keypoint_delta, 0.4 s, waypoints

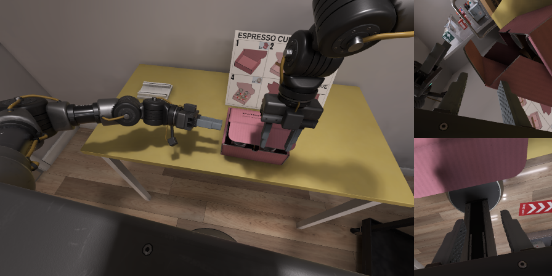R 172 365 238, -4 97 -25, 98 0 -18, 50. L 35 423 348, 98 6 -20, 12 62 77, 44. Base. Camera 585, 0 82 57, 100 0 0

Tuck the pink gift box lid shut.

R501500499500500502500500502 L551479597487573523493512451 B500500500
